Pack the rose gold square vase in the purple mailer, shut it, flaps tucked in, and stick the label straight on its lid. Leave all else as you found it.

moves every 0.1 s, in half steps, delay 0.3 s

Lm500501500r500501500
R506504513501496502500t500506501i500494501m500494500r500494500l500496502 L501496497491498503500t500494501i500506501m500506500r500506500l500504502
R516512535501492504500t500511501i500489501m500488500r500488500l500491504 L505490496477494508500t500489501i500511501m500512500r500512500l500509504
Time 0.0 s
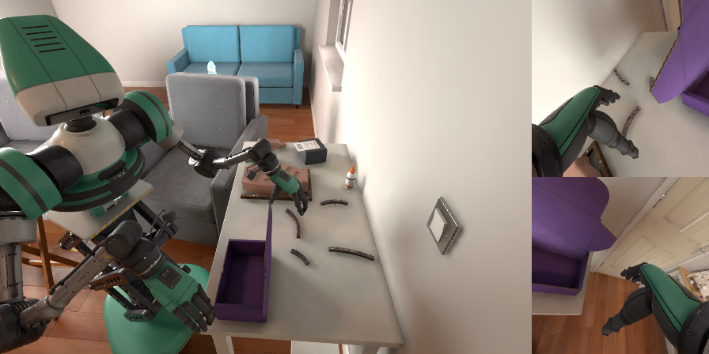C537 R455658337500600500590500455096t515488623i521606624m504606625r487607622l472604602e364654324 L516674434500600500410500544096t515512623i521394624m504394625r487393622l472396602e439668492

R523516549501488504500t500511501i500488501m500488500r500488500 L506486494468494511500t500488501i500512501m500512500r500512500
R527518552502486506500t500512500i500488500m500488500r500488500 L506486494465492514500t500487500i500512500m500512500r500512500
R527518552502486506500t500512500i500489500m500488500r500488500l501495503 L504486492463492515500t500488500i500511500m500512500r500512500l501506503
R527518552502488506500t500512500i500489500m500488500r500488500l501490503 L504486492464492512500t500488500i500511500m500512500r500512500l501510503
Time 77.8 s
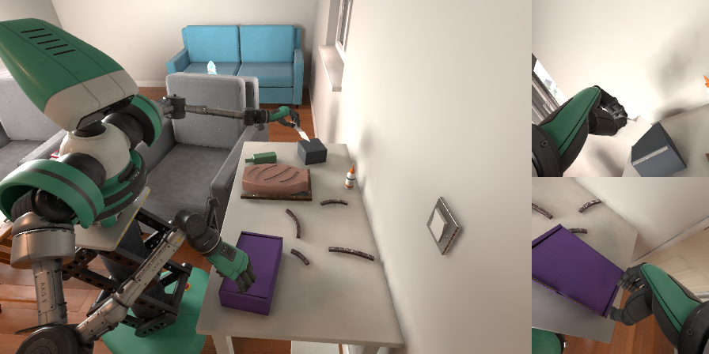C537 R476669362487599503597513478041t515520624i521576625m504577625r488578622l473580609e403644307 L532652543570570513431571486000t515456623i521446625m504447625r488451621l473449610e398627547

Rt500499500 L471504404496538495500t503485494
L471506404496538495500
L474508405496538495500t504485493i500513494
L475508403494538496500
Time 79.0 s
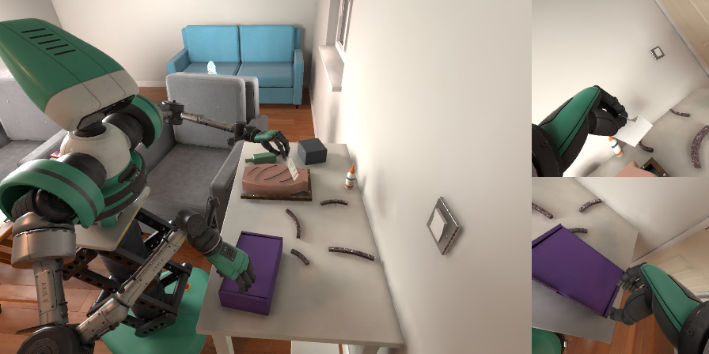C537 R477669362486599503597514478045t515517625i521577625m504577625r488578622l473580609e403644307 L514653479561562451447578533000t515455623i522447625m504447625r488451621l473449610e397635545

L475506403496538495500
L475506403497536497500
L477506402497536497500t504486494
L477506402496538495500
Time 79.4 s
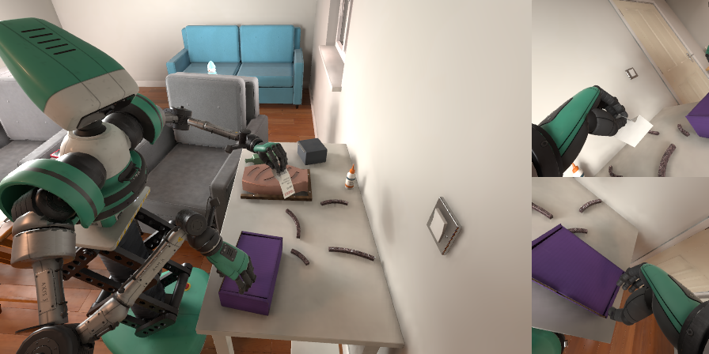C537 R477669362486599503597514478045t515517625i521577625m504577625r488578622l473580609e403644307 L508654458547559434460581543000t515455623i522447625m504447625r488451621l473449610e405641541

L477508402496538495500
L476506400497536497500t504489496i498510496
L476506400497536497500t505487495i498511495
L476506400496538495500t505485494i498512495
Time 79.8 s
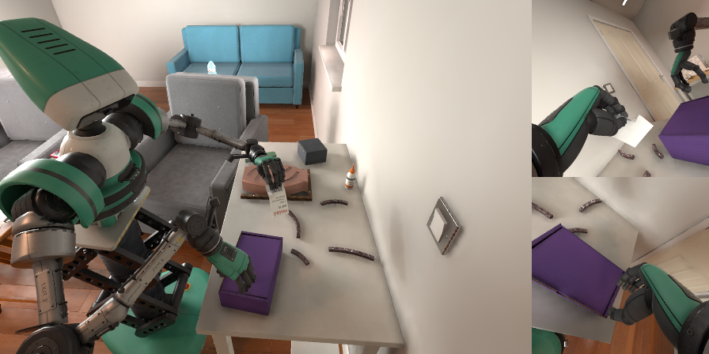C537 R477669362486599503597514478045t515517625i521577625m504577625r488578622l473580609e403644307 L503656439531556423473583549000t515455623i522447625m504448625r488451621l473449610e416647532

L478506400496538495500
L478504400497536497500
L476506400497536497500
L476506400496536495500
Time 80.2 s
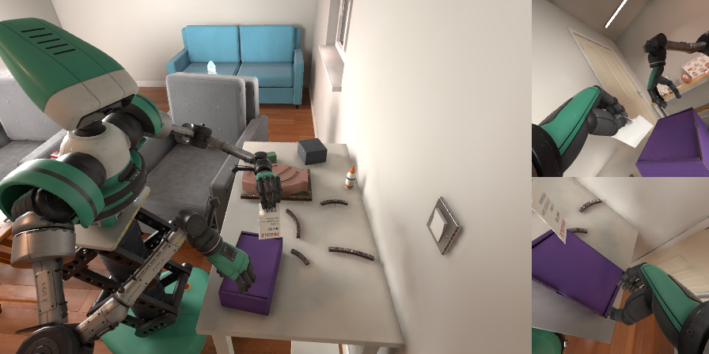C537 R477669362486599503597514478045t515517625i521577625m504577625r488578622l473580609e403644307 L497657414508553415492585552000t515456623i521447625m504448625r488451621l473449610e429652519

L482504424499526496500
L490500465499512498500
hold
Lt505492497i499510496m500503498
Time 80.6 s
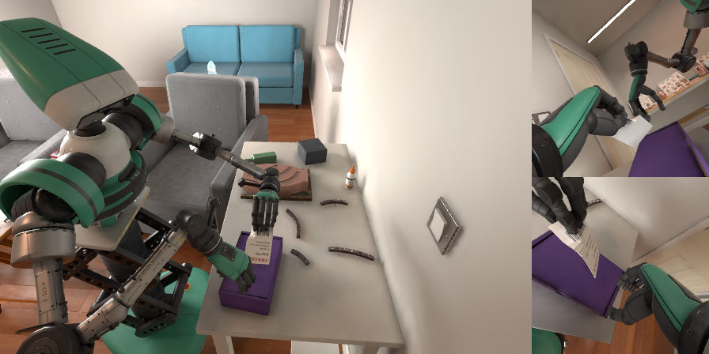C537 R477669362486599503597514478045t515517625i521577625m504577625r488578622l473580609e403644307 L491659393486550415509587549000t515455623i521447625m504448625r488451621l473449610e441653499

L501500502
hold
L500502500501502497500
L498508505498508488500
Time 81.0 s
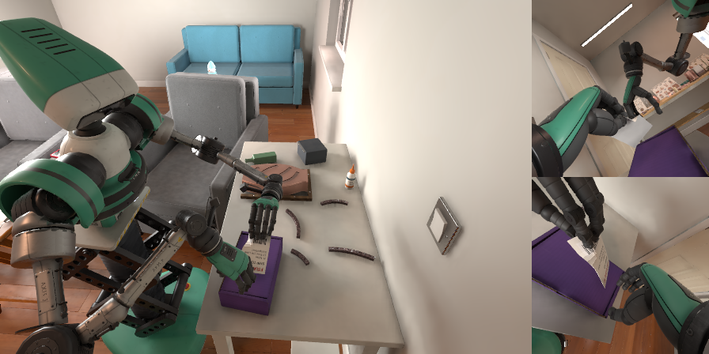C537 R477669363486599503597514478045t515517625i521577625m504577625r488578622l473580609e403644307 L490659388481550415512587548000t515456623i521447625m504448625r488451621l473449610e443652494

L493514509495516480500
L493518511494520477500
L493520511493520475500
L493520509495520474500
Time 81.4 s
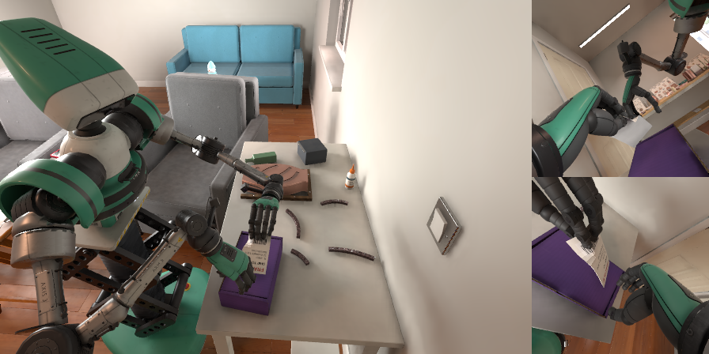C537 R477669362486599503597514478045t515517625i521577625m504577625r488578622l473580609e403644307 L490660389481550415517586547000t515456623i521447625m504448624r488451621l473449610e443652493

L493516509497518478500
L496508506498510488500t505490497
L499502503499504496500t504491497m500502499
L500500500
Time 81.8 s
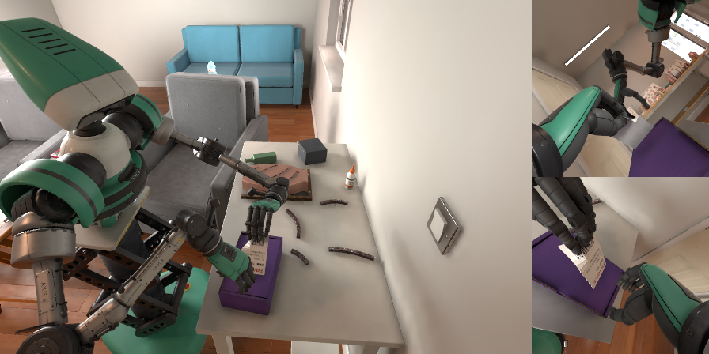C537 R477670362486599503597514478045t515517625i521577625m504577625r488578622l473580609e403644307 L488664391478550416538583540000t515456623i521447625m504448624r488451621l473449610e446651488

hold
L497502499
L495506491
R500500506 L490510484502502499500
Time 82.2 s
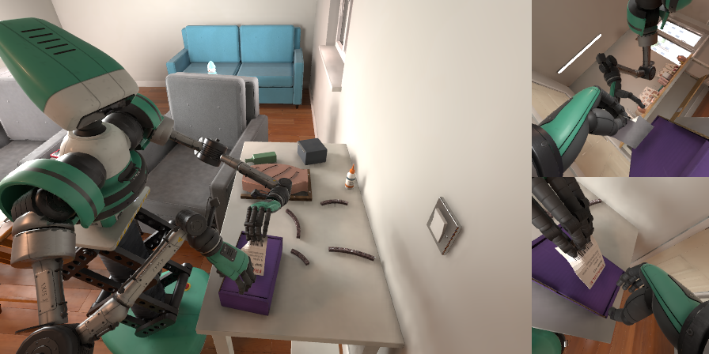C537 R477669362486599503597514478045t515517625i521577625m504577625r488578622l473580609e403644307 L487665392477550416545582536000t515456624i521447625m504448625r488451621l473449610e446650486

R505510526 L494512487504500499500
R510518547 L499514496504498499500
R514522559 L502520506508498497500
R513524557 L502522512509498495500
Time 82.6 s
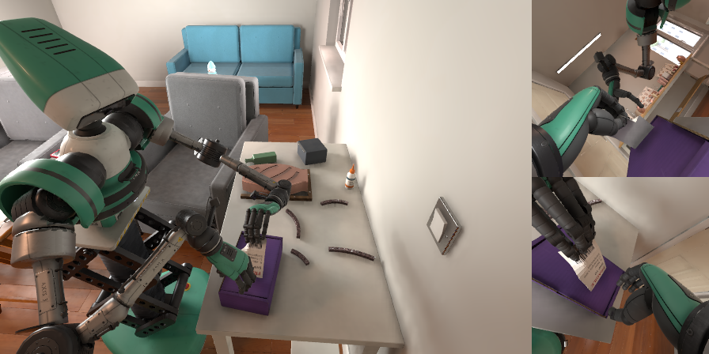C537 R477670363486599503597514478045t515517625i521577625m504577625r488578622l473580609e403644307 L486666390476550417545581537000t515456624i521447625m503448625r488451621l473449610e446650485

R509524539 L501522515513496494500
R503524522 L501524515513494494500
R501522510 L501522510511496494500
R499522504 L501520510507498495500
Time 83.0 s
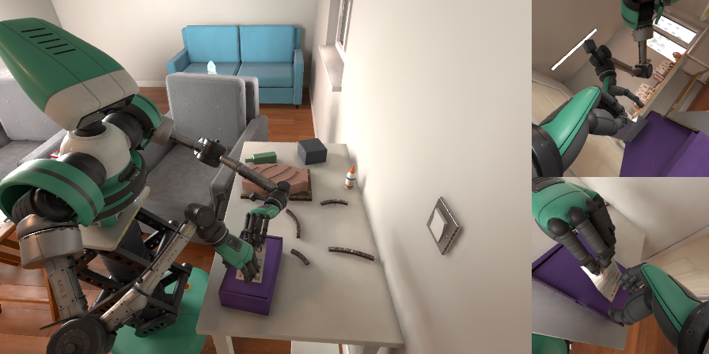C537 R479674374486599503597514478045t515517625i521577625m504577625r488578622l473580609e410650315 L486671390479555419546578541000t515456624i521447625m503448625r488451621l473449610e446651486

R500522500 L502512506
R500520500 L501504502502500499500
R498516501
Ri500503501m500501501
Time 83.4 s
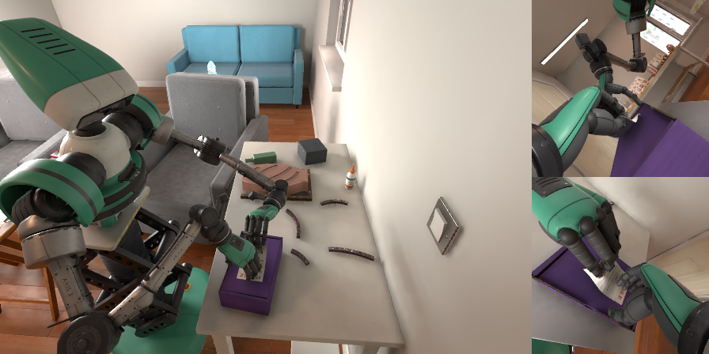C537 R480679377486599503597514478045t515517625i521577625m504577625r488578622l473580609e410653317 L487675393483561423548574548000t515456624i521447625m503448625r488451621l473449610e446650490

hold
Ri500504501
Ri500505501m500502501 Lt503494498i499507497
Ri500506501 L500496500t501498499i500502499m500501500
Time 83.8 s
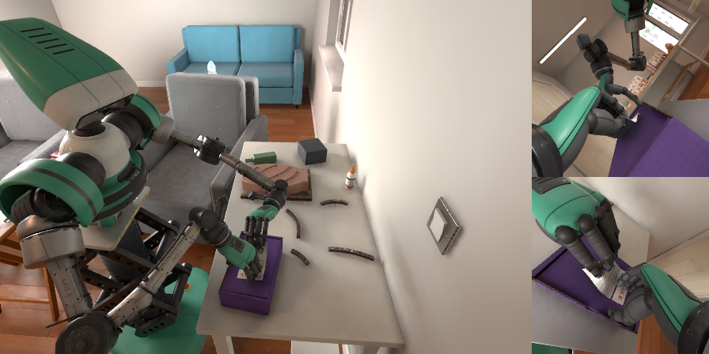C537 R480680377488599503597512478044t515517625i521575625m504576625r488578622l473580609e410653317 L487676393484562424548573549000t515456624i521447625m503448625r488451621l473449610e446650490

Rm500503501 L500494500t500501500i500499500m500499500r500499500l500499500
Ri500507501 L502492499498500501500t500501500i500498500m500498500r500498500l500498500
L502492499t501502500i500498500m500497500r500497500l500497500
Ri501507501 L503494503t500502500i500497500m500497500r500497500l500497500
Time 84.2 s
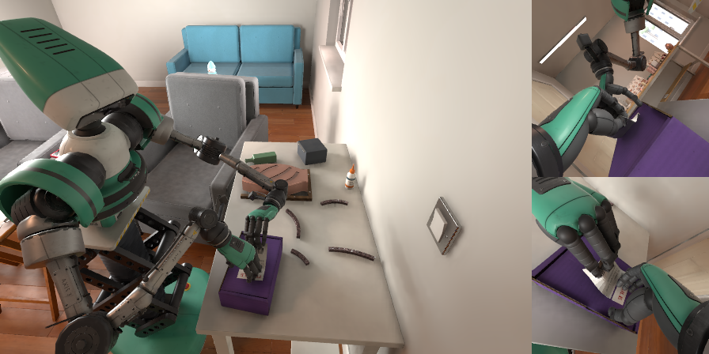C537 R480680377489599503597512478044t515517625i521575625m504576625r488578622l473580609e410653317 L487676393484562424548573549000t515457624i521447625m503448625r488451621l473449610e446650490

Ri501508501m500503501 Lt500507499i500494500m500494500r500491500l499492500
L505498507t500509499i500494500m500493500r500491501l500492500
Ri501508501 L505498507t499509499r500492501l500495499
Ri500508501 L505498509t499506500m500497501l500494500
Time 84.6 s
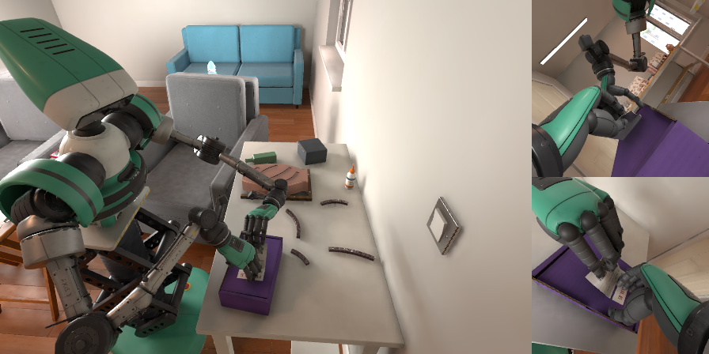C537 R480680377489599503597512478044t515517625i521575625m504577625r488578622l473580609e410653317 L486675393483562423548573548000t515460624i521445625m503446625r488448621l473447610e446650490

Ri500507501m500502501 L505498509r500498500
L505498509
L505498509t499499500l500499500
L505500509t499497500
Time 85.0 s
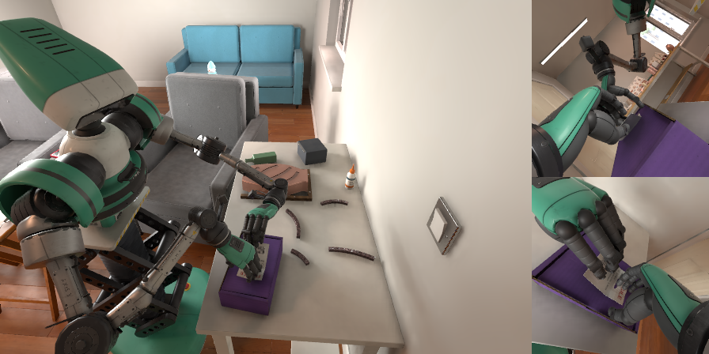C537 R480680377489599504597512478046t515517625i522577625m504578625r488578622l473580609e410653317 L487675394483562423548573548019t515472624i522439625m503438625r488438621l473438609e446650491

L507500508i499499501
Ri499506501 L507498508t500496499
L505498509t500496499
Ri499506500m500501501 L505498509
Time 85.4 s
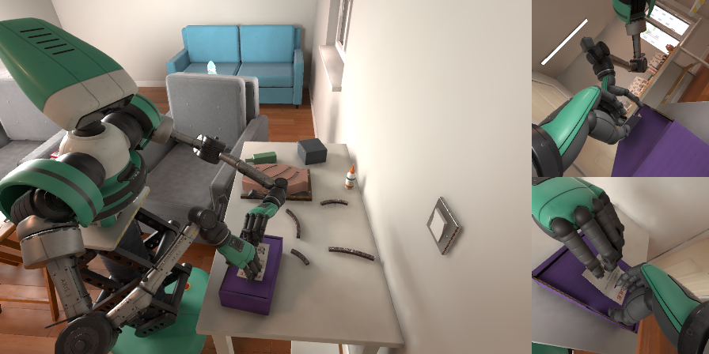C537 R480680377489599504597512478046t515517625i522578626m504578625r488578622l473580609e410653317 L487675395483562423548573548020t515473625i522438625m503438625r488438621l473435610e445650491

L506498511
Rm500501500 L506498513
L503502509t500500501
L503502509
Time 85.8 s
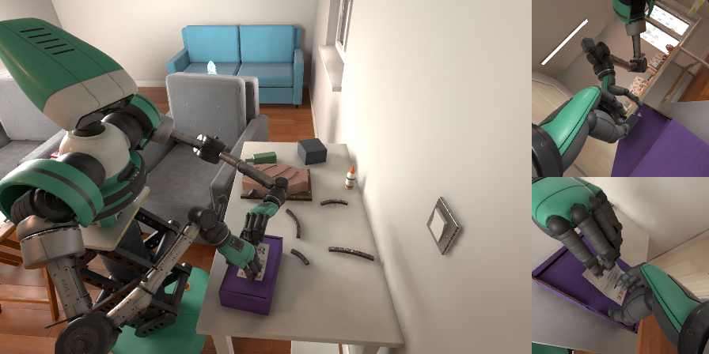C537 R480680377489599504597512478046t515517625i521577626m504578626r488578622l473580609e410653317 L487675396483562423548573548017t514469624i521437626m503438625r488438621l473435609e445650491

L504500511
L506500513
L506500511
Rm500500501
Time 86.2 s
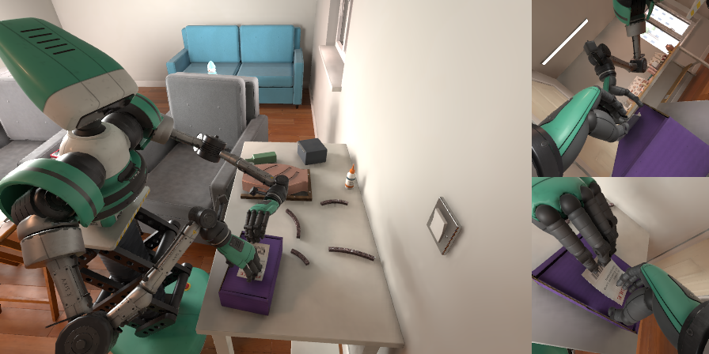C537 R480680377489599503597512478046t515517625i521578625m504578625r488578622l473580609e410653317 L488674398484562423548573548016t514468625i521437626m503438625r488438621l473435609e445650493

hold
hold
hold
hold
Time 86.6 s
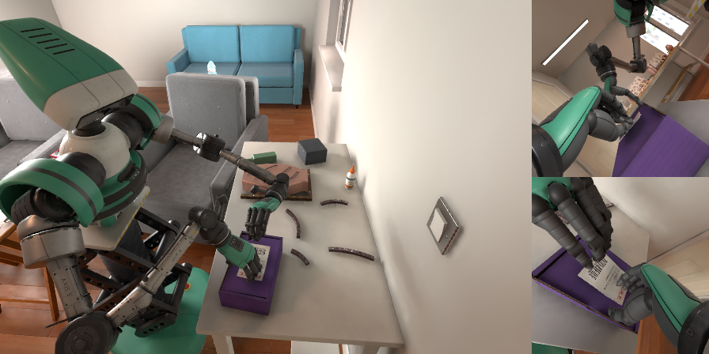C537 R480680377489599503597512478046t515517625i521578625m504578625r488578622l473580609e410653317 L488674401484562423548573548016t514468625i521437626m503438625r488438621l473435609e445650494

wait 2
L508492523495502504500
R497512499 L515484548492502507500t501501500i500499500m501499500r500498500l500499500
R499492503 L522474564492498513500t501507500i500494500m501493500r500493500l500494500
R501472510i499505501 L524466570492492520500t500513500i500488500m500488500r500489500l500490500
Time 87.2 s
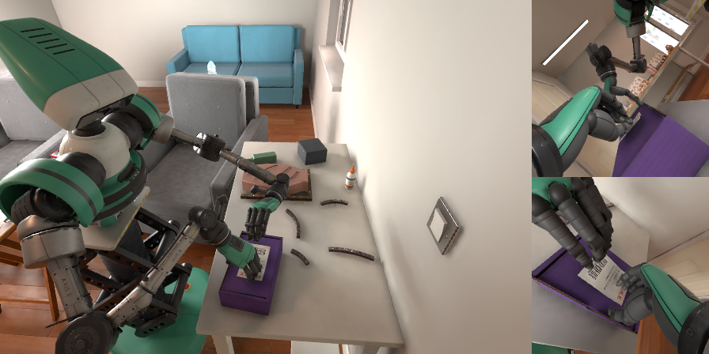C537 R480680377489599503597512479046t515517625i521578625m504578625r488578622l473580609e410653317 L488674401483561423548573548016t514468625i521437626m503438625r488438621l473435609e445650494

R509468531i500500501 L527460571496484525500t500517500i500484500m500485500r500488501l500486500
R508484548i500495500m500499499e542504534 L527458573499480528500t500516500i500484500m500484500r500487501l500484500
R507506538 L528456575498478530500t500511499r500488500
R503520516 L528458569497480528500
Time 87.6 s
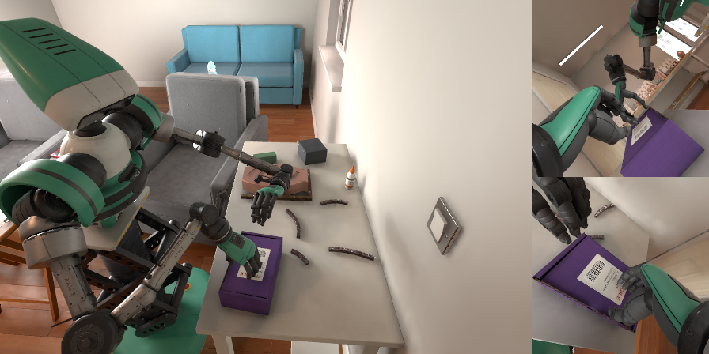C537 R481677379487599503597513478049t515517625i520583626m504578626r488578622l473580609e412653318 L493668414480555419538581545034t515477625i521429626m504429626r488429621l473427610e444649499

R501526502 L516472541500486519500
R499524503
R500496506 L499500498
R501472515i501500500
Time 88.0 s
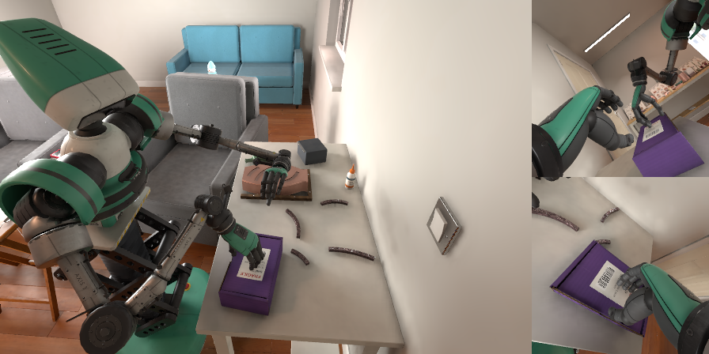C537 R482678385486599503597514478046t515517625i520578626m504577625r488578622l473580609e417654323 L498660428481550416516586548059t515490624i521416626m504416625r488416622l473413610e440647511

R509470533
R512486547
R509506537
R501520516
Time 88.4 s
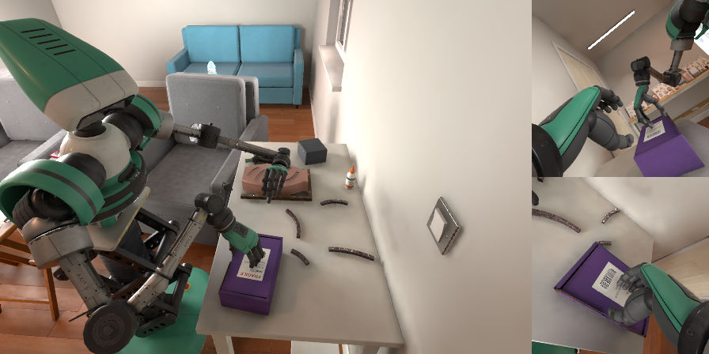C537 R482676388487599503597514478046t515517625i521578626m504577625r488578622l473580609e418655325 L499658430482550416512586549060t515491624i521416626m504416625r488415622l473413610e439647512

R499528503
R500522500
R501488502
R499458496t500497500i500503500m500503500r500502500l500502500
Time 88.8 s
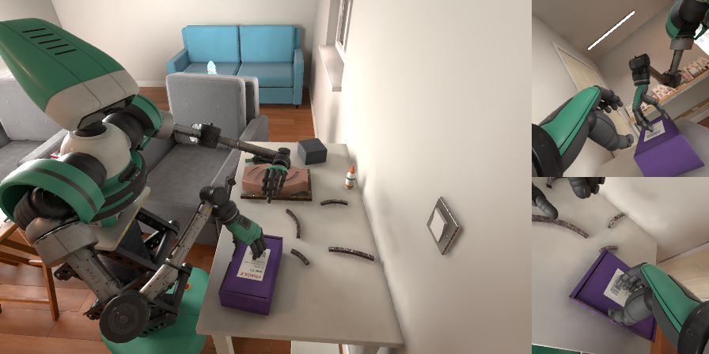C537 R484678394486599503597514478046t515517625i521577626m504577625r488578622l473580609e422656330 L499658430482550415512586549060t515491624i521416626m504416625r488415622l473413610e439647512

R495450468501500496500t500493500i500508500m500507500r500507500l500506500 L501500502
R492460435500500494500i500507500l500506500e475476445
R489468419500500494500l500505500
R489470419502500493500l500502500
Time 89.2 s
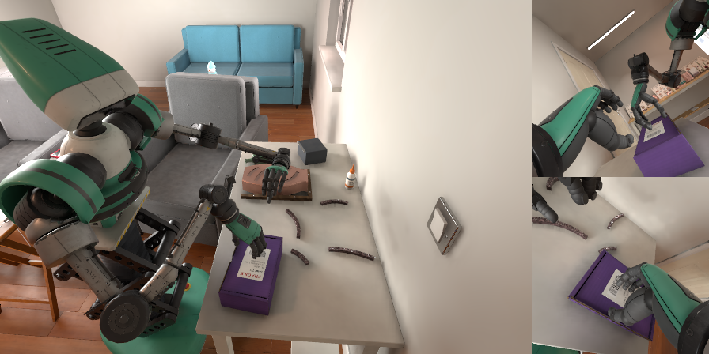C537 R484674393487599503597514478048t515515625i521578626m504579625r488579622l473581609e422656331 L499658430482550415512586549060t515491624i521416626m504416625r488415622l473413610e439647512

R490470421502500493500
R490470421500500494500
R490470421500500494500
R491472425500500494500
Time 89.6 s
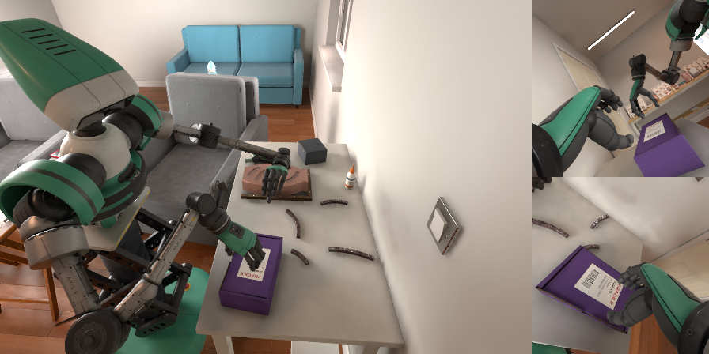C537 R482668376492600504597508478059t515510625i521584626m504584625r488585622l473587609e415651318 L499658430482550415512586549060t515491624i521416626m504416625r488415622l473413610e439647512

R494482451
hold
R500500500500500500500
hold
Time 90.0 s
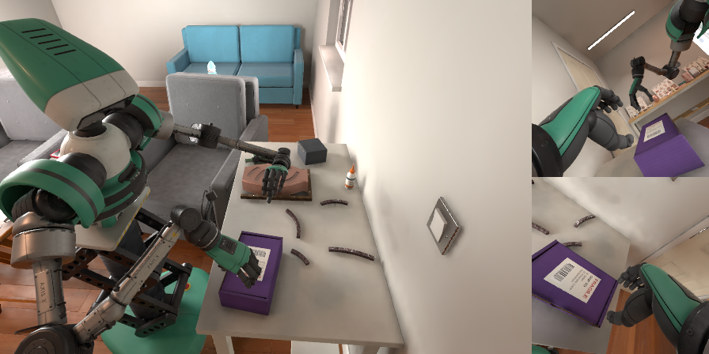C537 R480661360497600504598504478059t515510625i521584626m504584625r488585622l473587609e403643306 L499658430482550415512586549060t515491624i521416626m504416625r488415622l473413610e439647512

hold
hold
hold
L498500501
L498498501
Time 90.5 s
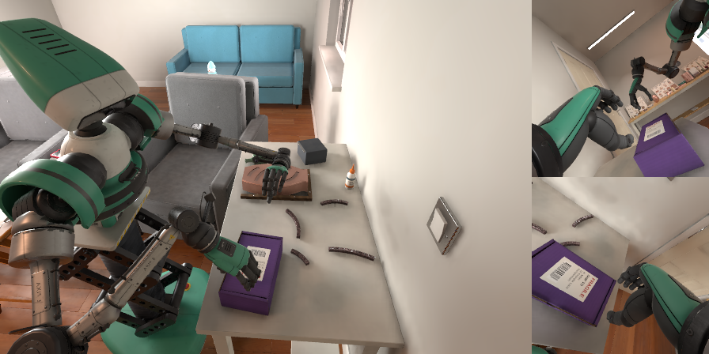C537 R480661360497600504598503479060t515510625i521584626m504584625r488585622l473587609e401642305 L499658430482550415512586549060t515491624i521416626m504416625r488415622l473413610e439647512

L498498501
hold
hold
hold
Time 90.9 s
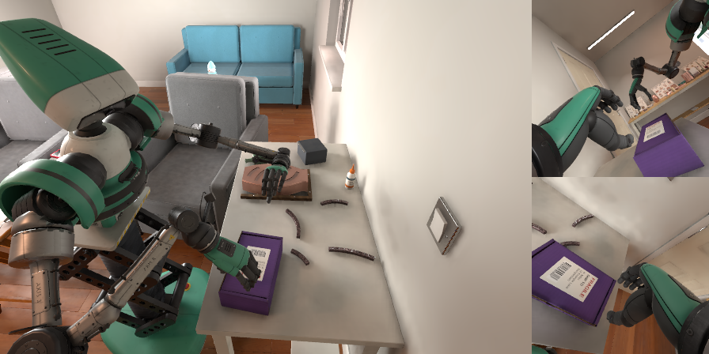C537 R480661360497600504598504478060t515510625i521584626m504584625r488585622l473587609e401642305 L499658430482550416512586549060t515491624i521416626m504416625r488415622l473413610e439647513

hold
hold
hold
hold
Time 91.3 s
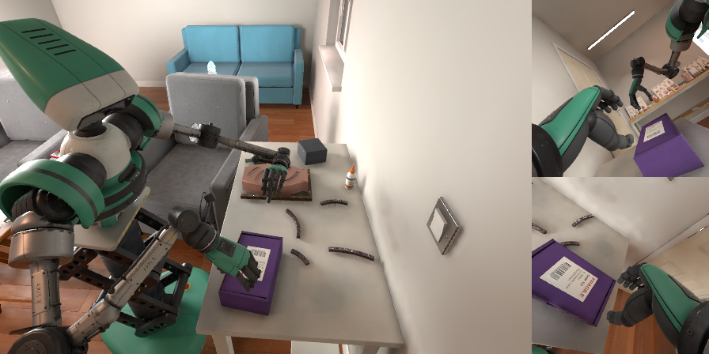C537 R480661360497600504598504478060t515510625i521584626m504584625r488585622l473587609e401642305 L499658430482550415512586549060t515491624i521416626m504416625r488415622l473413610e439647513

hold
hold
hold
hold
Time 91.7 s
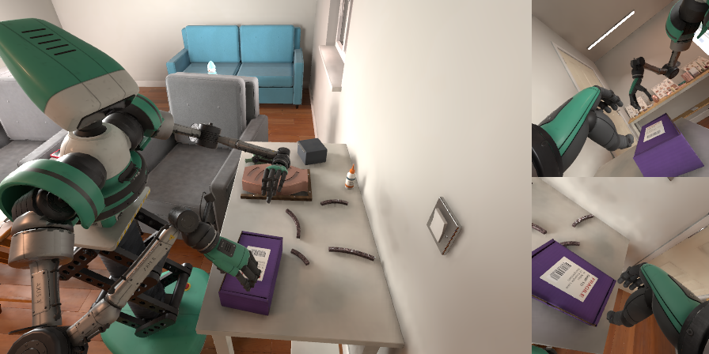C537 R480661360497600504598504478060t515510625i521584626m504584625r488585622l473587609e401642305 L499658430482550415512586549060t515491624i521416626m504416625r488415622l473413610e439647513

done
